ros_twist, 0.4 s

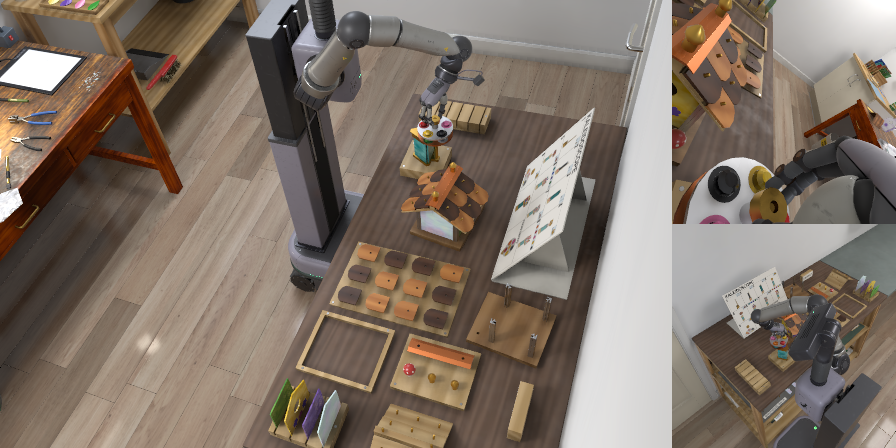R 411 -122 198, 1 0 -100, -56 -83 0, 21, tips 12 23 104, 20 56 105, 5 56 105, -8 36 47. Base. Camera 864 -1493 1527, -33 54 -77, 92 37 -13

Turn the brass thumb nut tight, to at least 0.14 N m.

twist: {linear: {x: 0.001, y: 0.002, z: 0.000}, angular: {x: 0.00, y: 0.00, z: 0.13}}
gripper: {position: 0.007}
thumb: {thumb_x: -0.007, thumb_y: -0.021, thumb_z: 0.005}
index: {index_x: 0.003, index_y: 0.015, index_z: 0.005}
middle: {middle_x: 0.000, middle_y: 0.006, middle_z: 0.003}
ring: {ring_x: 0.000, ring_y: 0.000, ring_z: 0.000}
cmd_vel: {linear: {x: 0.000, y: 0.000}, angular: {z: 0.000}}
